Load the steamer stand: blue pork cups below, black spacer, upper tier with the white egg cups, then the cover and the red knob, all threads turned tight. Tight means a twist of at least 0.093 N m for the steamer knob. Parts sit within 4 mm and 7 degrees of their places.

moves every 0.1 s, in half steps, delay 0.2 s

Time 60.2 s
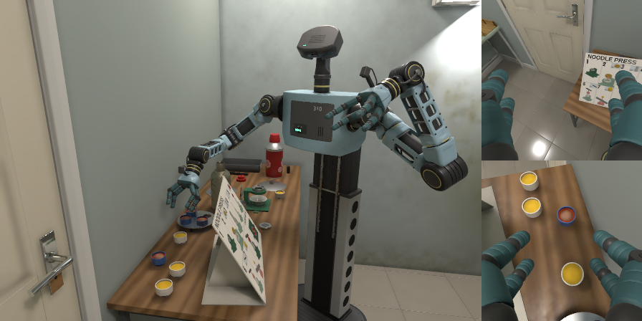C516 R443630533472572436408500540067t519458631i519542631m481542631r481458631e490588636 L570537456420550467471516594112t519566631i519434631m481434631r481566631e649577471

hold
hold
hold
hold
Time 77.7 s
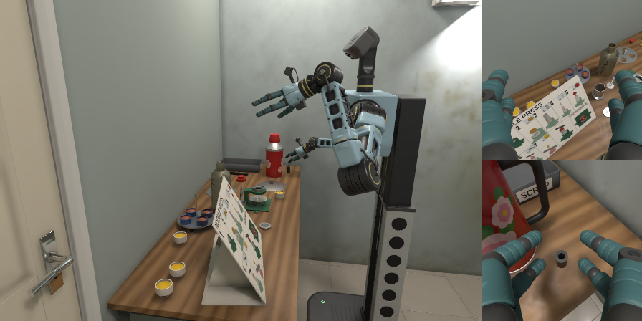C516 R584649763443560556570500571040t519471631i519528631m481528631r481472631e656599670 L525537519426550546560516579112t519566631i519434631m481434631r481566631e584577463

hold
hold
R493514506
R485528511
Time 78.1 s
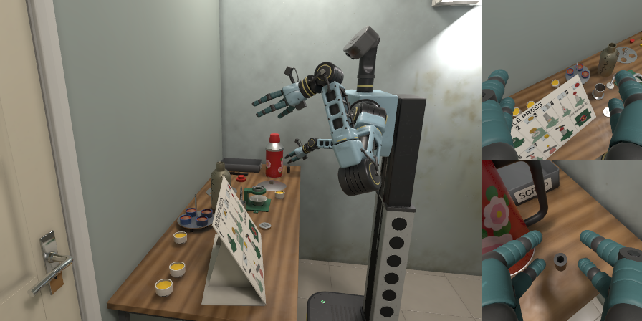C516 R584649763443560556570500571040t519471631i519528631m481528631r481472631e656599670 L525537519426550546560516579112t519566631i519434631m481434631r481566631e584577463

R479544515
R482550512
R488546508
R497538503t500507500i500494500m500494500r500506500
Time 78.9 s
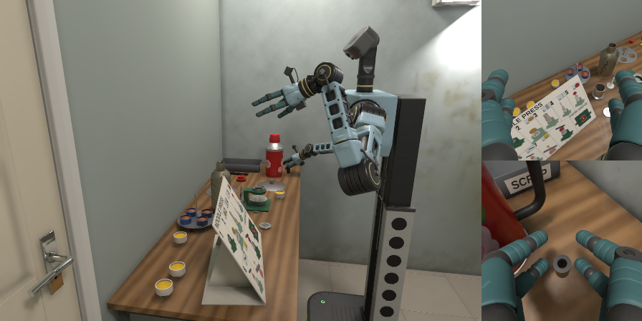C516 R580660765443560556570500571020t519482632i519519631m481519631r481481631e649600673 L525537519426550546560516579112t519566631i519434631m481434631r481566631e584577463

Rt500506498i500492497m500491497r500509497
Rt500511496i500485494m500483493r500517493
Rt500512494i500483492m500480491r500520491
Rt500495502i500506503m500499501r500502501
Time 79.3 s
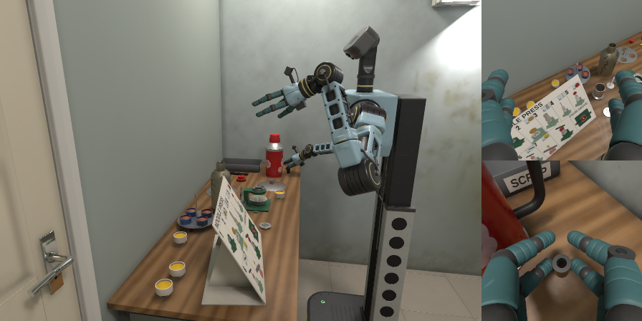C516 R580661765443560556570500571004t519489629i519509629m481516631r481484631e649600673 L525537519426550546560516579112t519566631i519434631m481434631r481566631e584577463

hold
Rt500493503
hold
Ri500502500m500497499r500504499
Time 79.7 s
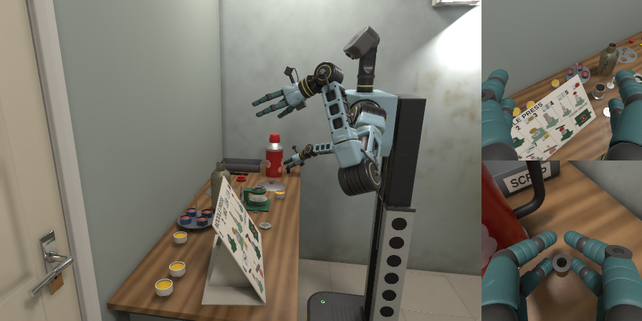C516 R580660765443560556570500571011t519485631i519513631m481517632r481483632e649600673 L525537519426550546560516579112t519566631i519434631m481434631r481566631e584577463

hold
Rm500496499
Rr500504498
R503490499m500495498r500505498
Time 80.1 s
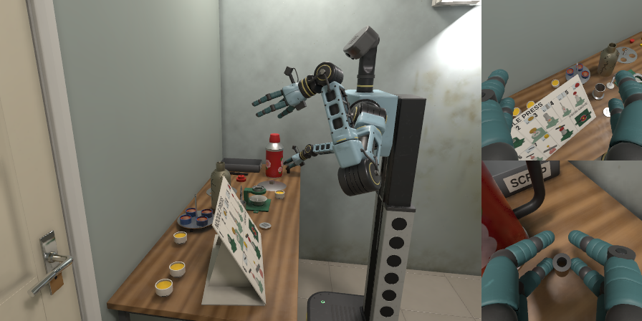C516 R580661765443560556570500571014t519485631i519515631m481517632r481483632e649600673 L525537519426550546560516579112t519566631i519434631m481434631r481566631e584577463

R503470499
R512454492500498500500r500505498
R528444479500496500500m500495498e556486485
R537446457500492500500r500506498
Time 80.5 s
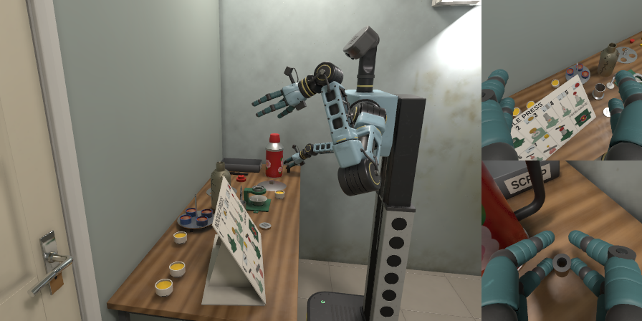C516 R581657765443560556570500572014t519485631i519515631m481517632r481483632e650600673 L525537519426550546560516579112t519566631i519434631m481434631r481566631e584577463

R533452431499490502500m500494498
R516460409499490502500r500506498
R499464393499490502500
R486468384500488500500m500493498r500507498
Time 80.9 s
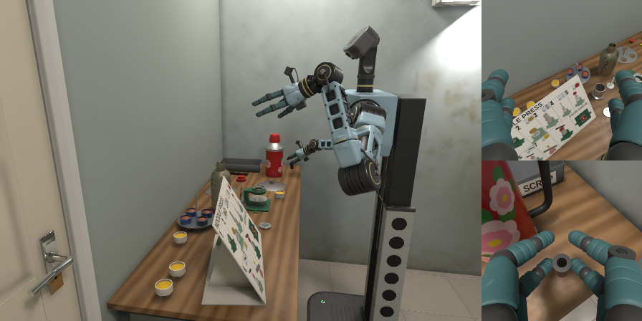C516 R585649756440560553567500575014t519485631i519515631m481517631r481483631e662598667 L525537519426550546560516579112t519566631i519434631m481434631r481566631e584577463

R482472382500486500500
R483476391500486500500r500507497
R488482408499488502500m500493498
R491486433r500508497
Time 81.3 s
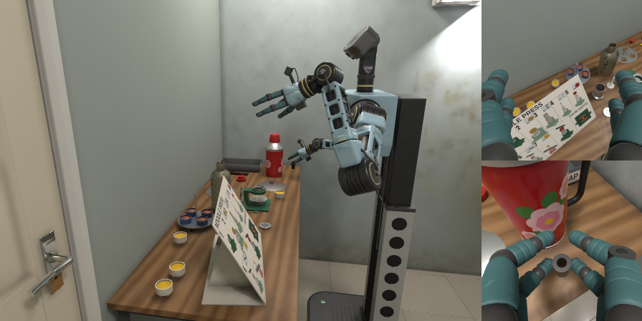C516 R583645738437560550562500579014t519485631i519515631m481516631r481484631e668600654 L525537519426550546560516579112t519566631i519434631m481434631r481566631e584577463

R495492461
Rm500492497
hold
hold
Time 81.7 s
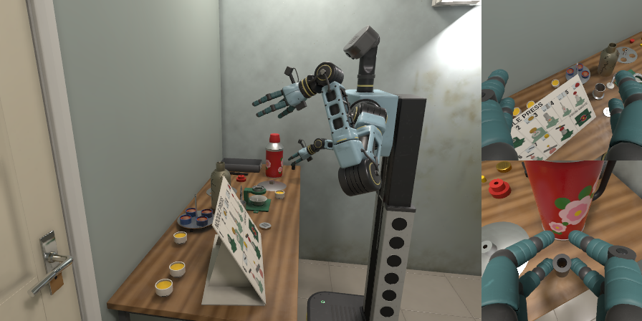C516 R582643730435560547559500580014t519485631i519515631m481516631r481484631e670600649 L525537519426550546560516579112t519566631i519434631m481434631r481566631e584577463

Rm500491497r500509497
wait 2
B502502500
Rr500510497 B503503500
B504504500
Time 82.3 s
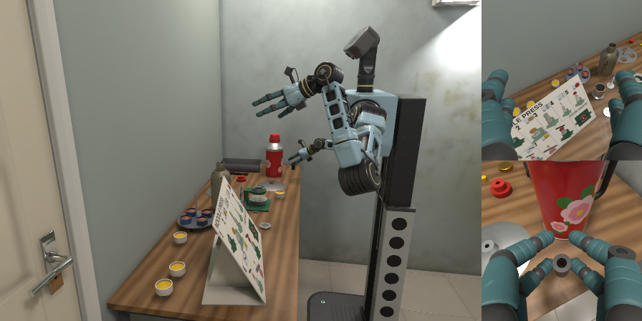C516 R582643729435560547559501581014t519485631i519515631m481516631r481484631e670600649 L525537519426550546560516579112t519566631i519434631m481434631r481566631e583577463

Rm500490497 B505505500
B506507500
B507507500
R501500498r500511497 B507507500
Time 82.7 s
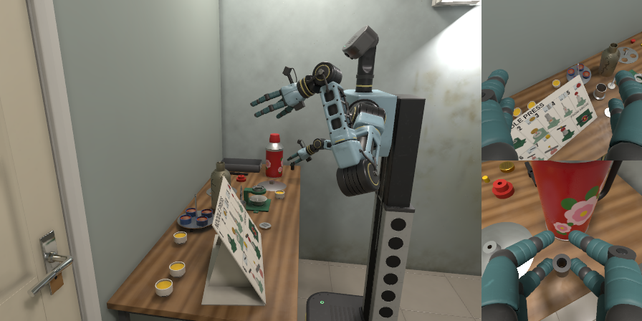C516 R580643728435560547559501581014t519485631i519515631m481516631r481484631e667600647 L523537518426550546560516579112t519566631i519434631m481434631r481566631e581577461

Rm500490497 B508507500
B508508500
Rm500489497 B508508500
Rr500511496 B507508500
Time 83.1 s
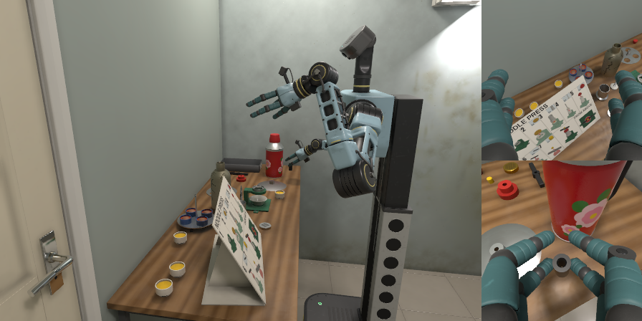C516 R576643726435560547559501581014t519485631i519515631m481516631r481484632e664600645 L520537515426550546560516579112t519566631i519434631m481434631r481566631e577577459

B506507500
Rm500489496r500512496 B506506501
B505505501
B504504500
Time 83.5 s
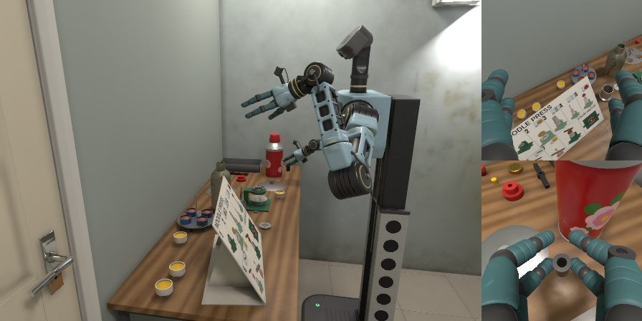C516 R573643723435560547559501581014t519485631i519515631m481516632r481484632e661600642 L516537512426550546560516579112t519566631i519434631m481434631r481566631e574577457

Rm500488495r500512495 B503503499
hold
hold
B501501501
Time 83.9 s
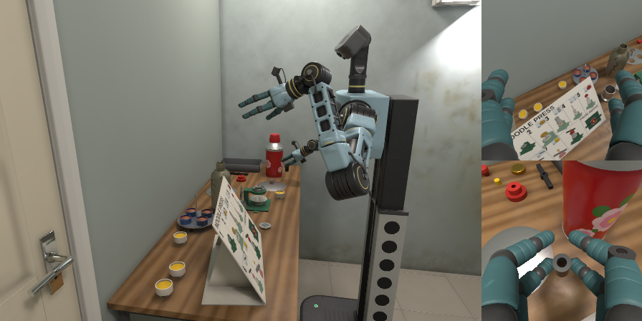C516 R571643722435560547559501581014t519485631i519515631m481516632r481484632e659600641 L514537511426550546560516579112t519566631i519434631m481434631r481566631e573577456

Rr500513495 B502502501
B503504500
Rm500488495 B504504500
B506505500
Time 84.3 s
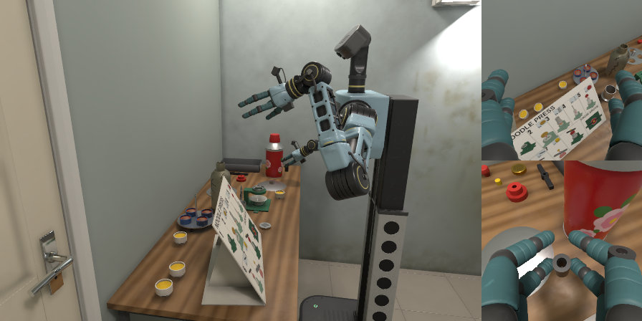C516 R570643722435560547559501581014t519485631i519515631m481516631r481484632e658600641 L514537511426550546560516579112t519566631i519434631m481434631r481566631e572577455

Rr500513494 B507506500
B507507500
Rm500487495 B507508500
B507508500
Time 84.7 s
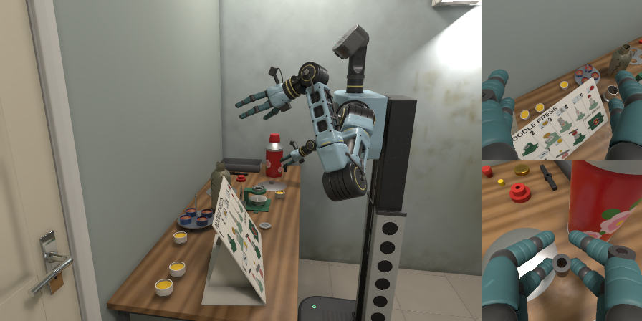C516 R567643720435560547559501581014t519485631i519515631m481516631r481484631e655600639 L511537509426550546560516579112t519566631i519434631m481434631r481566631e569577453

Rr500514495 B507508500
B507507500
B507507500
B507507500
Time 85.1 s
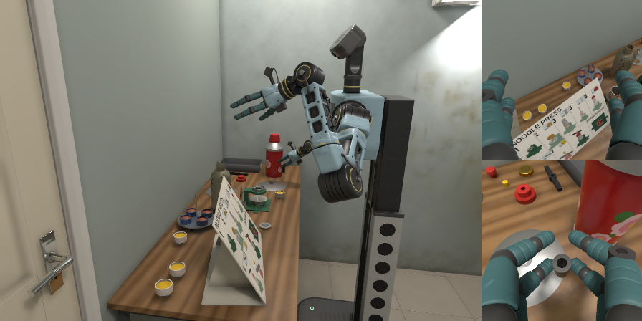C516 R564643717435560547559501581014t519485631i519515631m481516631r481484631e652600636 L508537506426550546560516579112t519566631i519434631m481434631r481566631e566577451

Rm500486495 B506506500
B505505500
B504504500
Rr500515495 B503503500
